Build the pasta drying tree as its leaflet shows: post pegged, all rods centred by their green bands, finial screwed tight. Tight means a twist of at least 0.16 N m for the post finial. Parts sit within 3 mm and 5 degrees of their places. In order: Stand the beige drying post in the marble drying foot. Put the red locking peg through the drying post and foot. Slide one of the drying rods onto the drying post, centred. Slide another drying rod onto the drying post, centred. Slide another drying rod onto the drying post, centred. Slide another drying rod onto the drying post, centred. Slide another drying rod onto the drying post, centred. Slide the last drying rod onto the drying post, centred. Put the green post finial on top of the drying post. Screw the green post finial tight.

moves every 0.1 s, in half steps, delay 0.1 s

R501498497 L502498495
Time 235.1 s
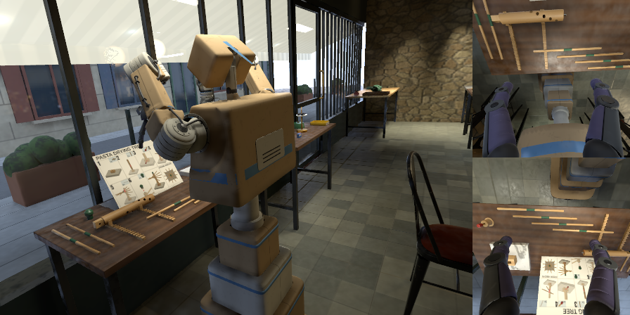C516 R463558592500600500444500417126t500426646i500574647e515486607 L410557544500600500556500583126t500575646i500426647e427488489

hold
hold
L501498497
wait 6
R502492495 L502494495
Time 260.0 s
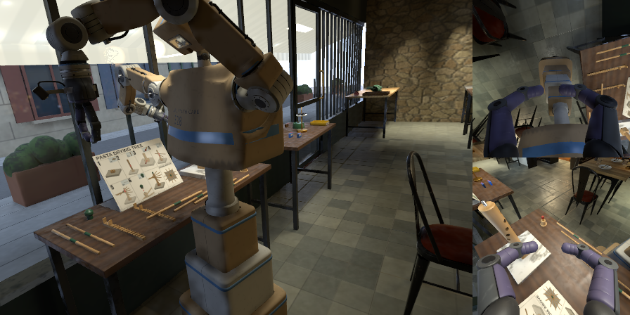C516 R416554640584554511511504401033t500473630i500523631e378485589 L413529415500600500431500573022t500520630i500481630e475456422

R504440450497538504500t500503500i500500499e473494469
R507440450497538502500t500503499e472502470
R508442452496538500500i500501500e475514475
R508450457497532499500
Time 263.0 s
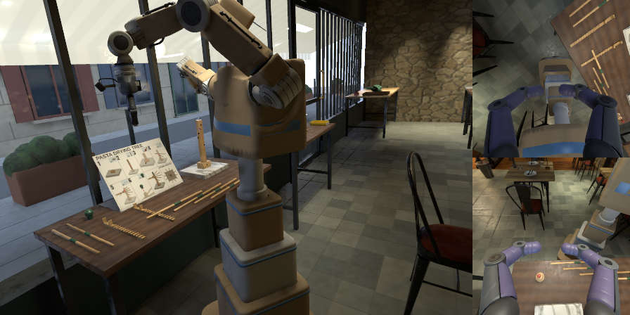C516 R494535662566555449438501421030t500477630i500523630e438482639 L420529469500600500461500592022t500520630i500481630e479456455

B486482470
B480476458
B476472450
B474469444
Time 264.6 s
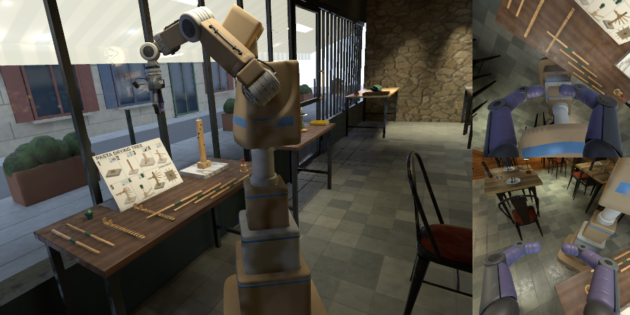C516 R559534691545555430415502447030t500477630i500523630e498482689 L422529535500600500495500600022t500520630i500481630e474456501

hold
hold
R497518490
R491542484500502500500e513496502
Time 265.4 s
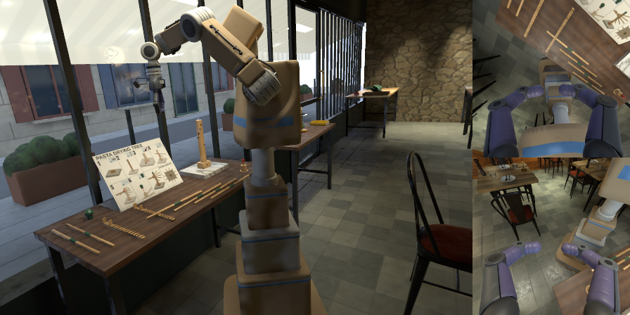C516 R556549687542554427413501451030t500477630i500523630e504482690 L422529535500600500495500600022t500520630i500481630e474456501

R483588466500516500500 L503498498
R479588466498518501500
R472586470498518501500
R464584472498516501500
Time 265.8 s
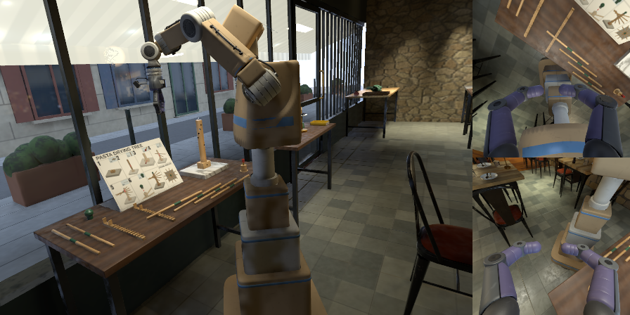C516 R550571679531552420407501464030t500477630i500523630e514495694 L423529535500600500495500600022t500520630i500481630e474456501

R454582475498514501500
R448574481500514500500
R440572483500512500500
R435568486501510502500
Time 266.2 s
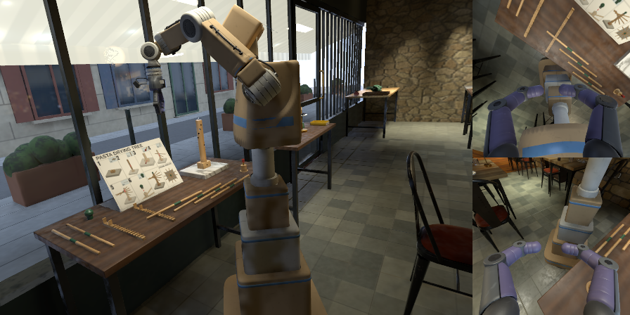C516 R541588674524550417404501473030t500477630i500523630e514504695 L422529535500600500495500600022t500520630i500481630e474456501

R428564490501508502500
R425560494501506502500
R425556497
R418554498
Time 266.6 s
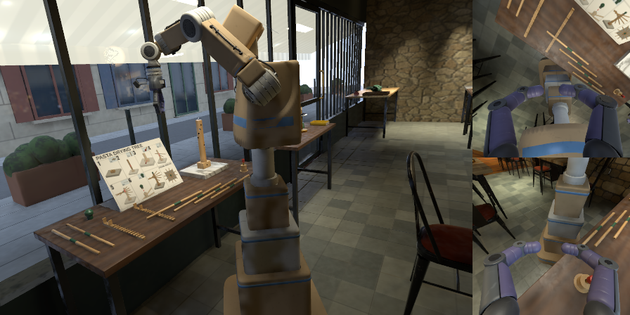C516 R525603672519549415402500479030t500477630i500523630e509516695 L422529535500600500495500600022t500520630i500481630e474456501

R417550499e448564477
R421546499
R433538499
R453526499
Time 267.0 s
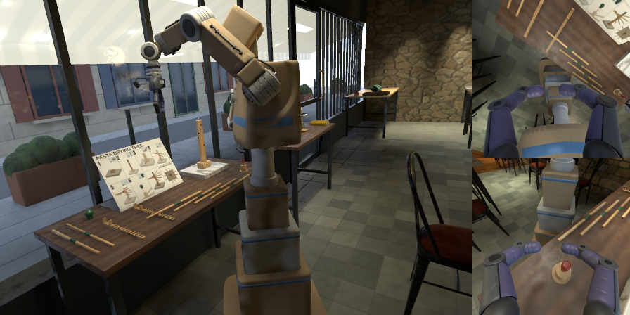C516 R506614673518549415402500479030t500477630i500523630e498530690 L422529535500600500495500600022t500520630i500481630e474456501

R478510498
R496500497
hold
hold
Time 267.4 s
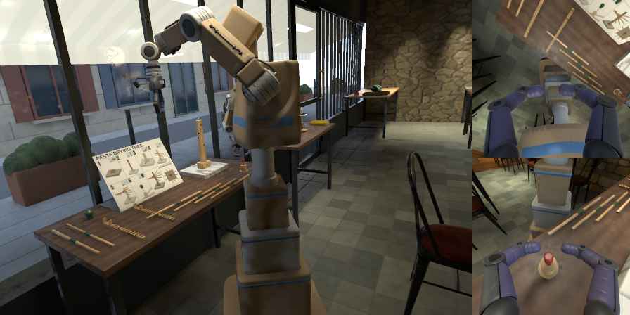C516 R500618673518549415402500479030t500477630i500523630e493536687 L422529535500600500495500600022t500520630i500481630e474456501

hold
hold
R503496498
R504496500
hold
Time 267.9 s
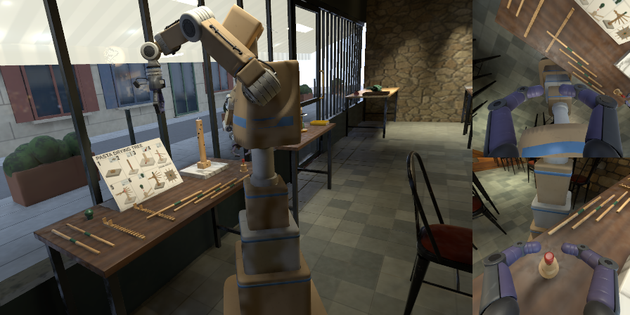C516 R500618673518550415402500479030t500477630i500523630e493536687 L422529535500600500495500600022t500520630i500481630e474456501

hold
hold
R503512501
R505526502
R506524499500502500500
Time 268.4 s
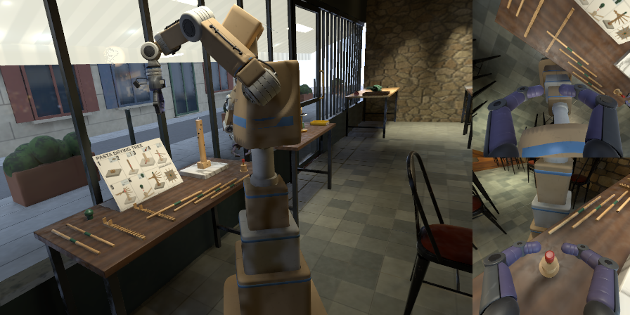C516 R500621674518550415402500479030t500477630i500523630e493540685 L422529535500600500495500600022t500520630i500481630e474456501

R504520500
R502518499
R503514496
R503506496
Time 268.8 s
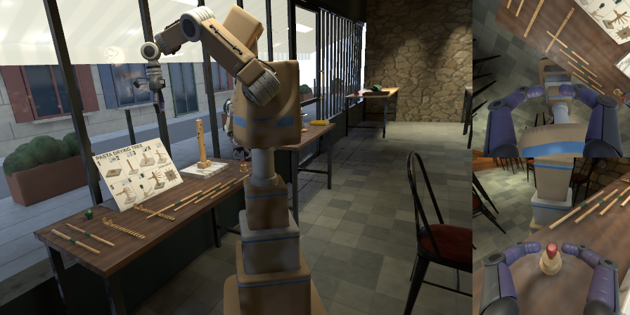C516 R500625674518549415402500480030t500477630i500523630e494546682 L422529535500600500495500600022t500520630i500481630e474456501

hold
hold
hold
Rt500503500i500496501
hold
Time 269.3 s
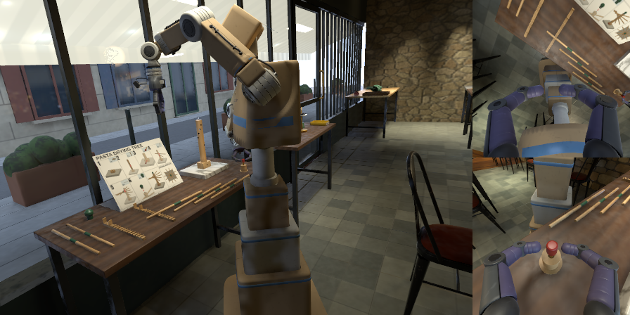C516 R500627674517550415402500480029t500477630i500522630e495547682 L422529535500600500495500600022t500520630i500481630e474456501

Rt500503500i500495500
Rt500503500i500495500
Rt500503500i500495500
Rt500503500i500495500
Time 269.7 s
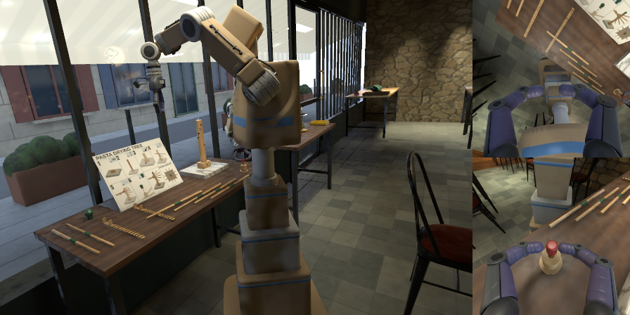C516 R500627674517550415402500480019t500481630i500517631e495547682 L422529535500600500495500600022t500520630i500481630e474456501

Rt500503500i500495500
Rt500504500i500495500
Rt500501498i500496497
Rt500507495i500488492
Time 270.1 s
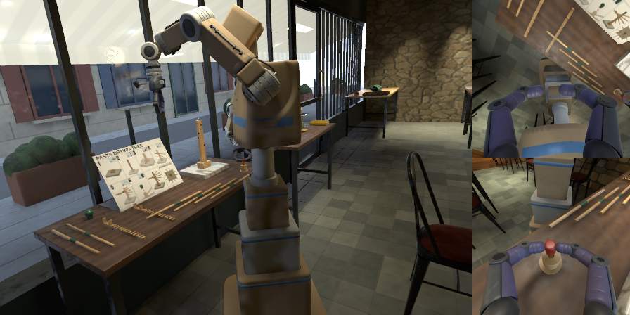C516 R500627674517550415402500480014t500483631i500514632e495547682 L422529535500600500495500600022t500520630i500481630e474456501

Rt500512492i500480486
Rt500513492i500479486
Rt500514492i500478486
Rt500513493
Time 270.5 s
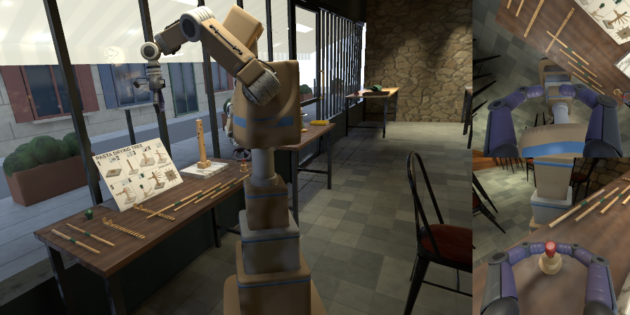C516 R500627674517550415402500480012t500485629i500513630e495547682 L422529535500600500495500600022t500520630i500481630e474456501

hold
hold
R503482496
R503464496
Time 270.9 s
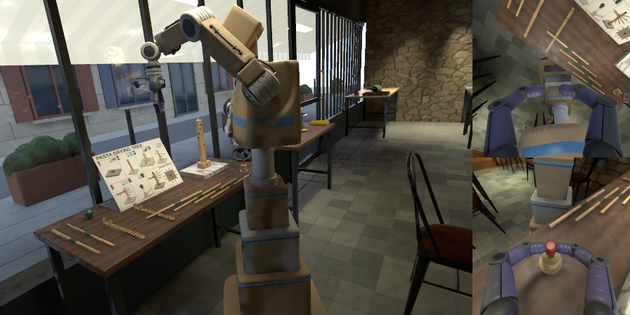C516 R500626674517550415402500480012t500485629i500513630e495547682 L422529535500600500495500600022t500520630i500481630e474456501

R501450497
R501442497501500502500
R497440495511498512500
R492442491520496523500
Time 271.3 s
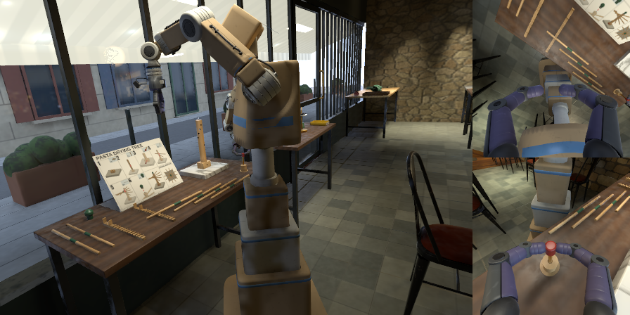C516 R500616674516552416402499480011t500485629i500513630e494535688 L422529535500600500495500600022t500520630i500481630e474456501

R489462488527492531500
R481484487535490538500
R472496486541490541500e576424505
R472504486542492538500
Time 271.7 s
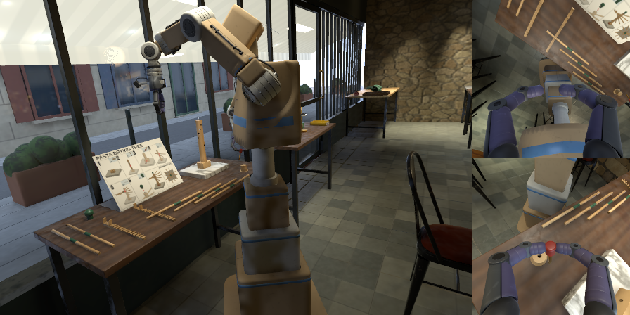C516 R497611672506572431406481471011t500485629i500513630e511510695 L423529535500600500495500600022t500520630i500481630e474456501

R473512485541490536500
R474518487543486536500
R473520485546486534500
R473522485546486529500
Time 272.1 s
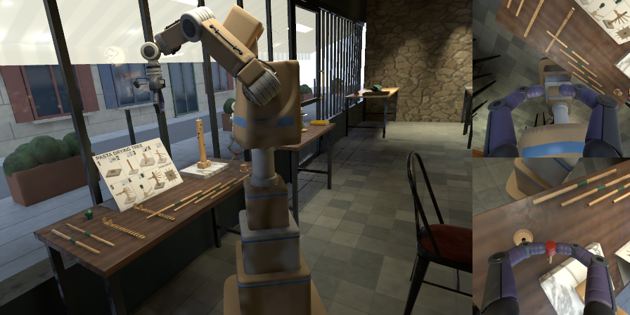C516 R490615670489590458417468454011t500485629i500513630e522501695 L422529535500600500495500600022t500520630i500481630e474456501

R471526484545484527500
R469530485547484526500
R464534486550484524500
R463536487553482521500
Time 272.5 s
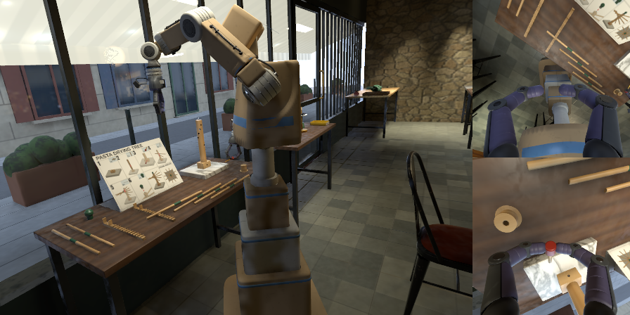C516 R482622668473596489430473434011t500485629i500513630e521504695 L422529535500600500495500600022t500520630i500481630e474456501

R459536489554482518500
R455538489553484516500
R458534491541490511500e435596475
R467528494529492507500e460574474
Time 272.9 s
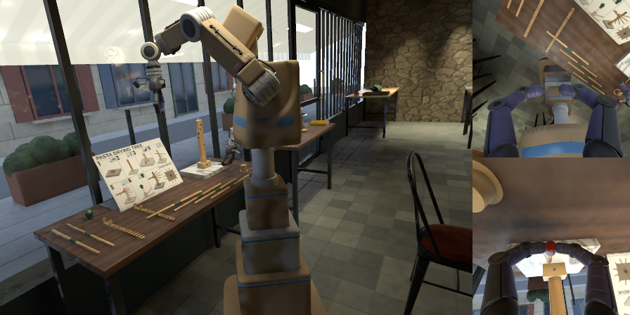C516 R472630667462590519442493419011t500485629i500512630e504521694 L422529535500600500495500600022t500520630i500481630e474456501

R481516495518496504500
hold
hold
hold
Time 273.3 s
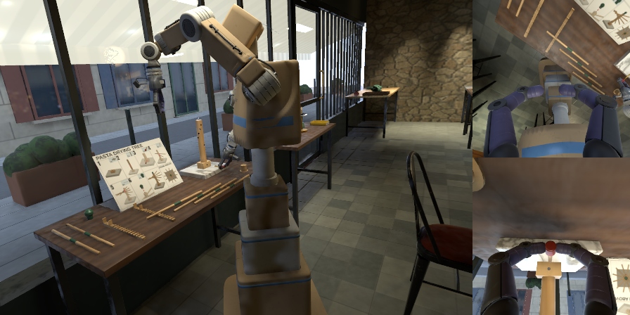C516 R468633667459587528444500417011t500485629i500513630e499531690 L422529535500600500495500600022t500520630i500481630e474456501

R484498509501500502500
R468498520502500503500
R468498525
R472496520501502502500
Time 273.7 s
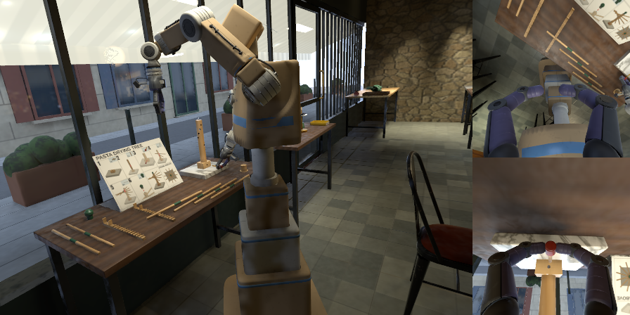C516 R463634670458586529444500417011t500485629i500513630e498530691 L422529535500600500495500600022t500520630i500481630e474456501

R476496518501502502500
R480496514501500502500
R491496508
Rt500512494i500478485
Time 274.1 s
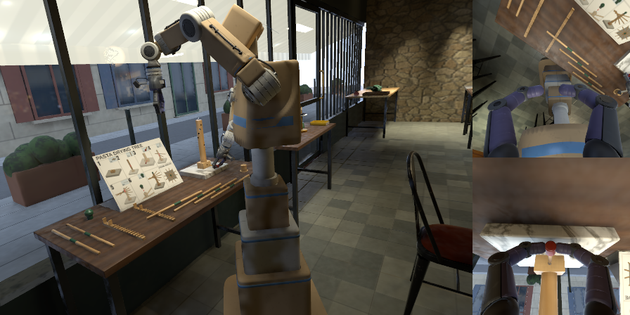C516 R457634674457585530443500418011t500485629i500513630e498528691 L422529535500600500495500600022t500520630i500481630e474456501

hold
hold
R500496500500502500500
R497496502
R491496505499500498500
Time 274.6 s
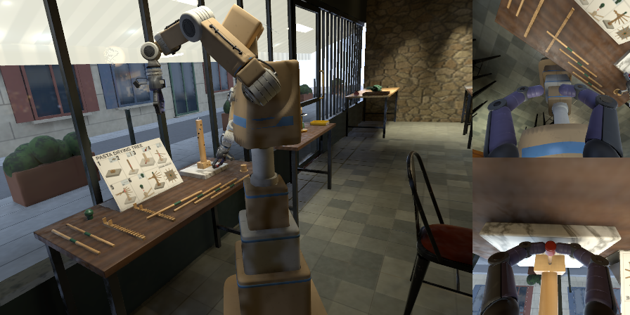C516 R457633674457585530442500418011t500485629i500512630e498527691 L422529535500600500495500600022t500520630i500481630e474456501

R486496508
R487498510
R489496509
R494496506
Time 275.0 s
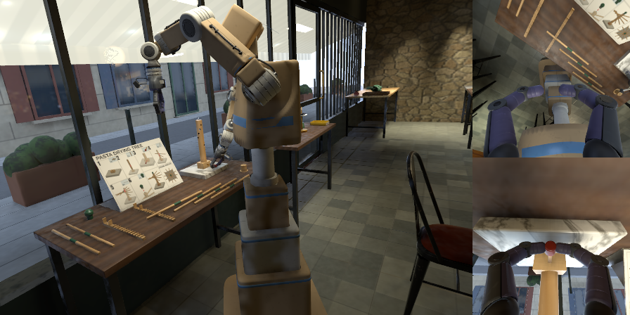C516 R454634676458586529443500418011t500485629i500513630e497526691 L422529535500600500495500600022t500520630i500481630e474456501

hold
hold
hold
R490496506
R478496514
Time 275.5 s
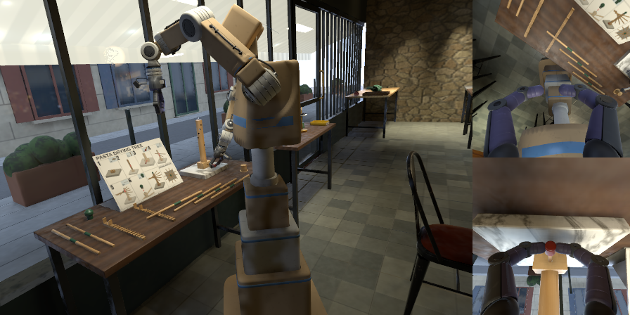C516 R453634677458586529443500418011t500485629i500513630e497526691 L422529535500600500495500600022t500520630i500481630e474456501

R475496516
R475496516
R477496515
R482496513
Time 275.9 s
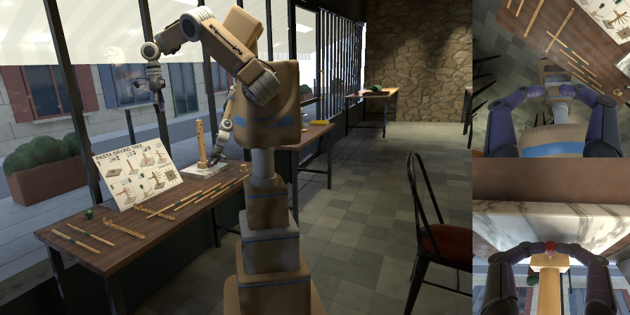C516 R447633681458586529443500418011t500485629i500513630e496526691 L422529535500600500495500600022t500520630i500481630e474456501

R485496511
R486496508
Ri500477484
hold
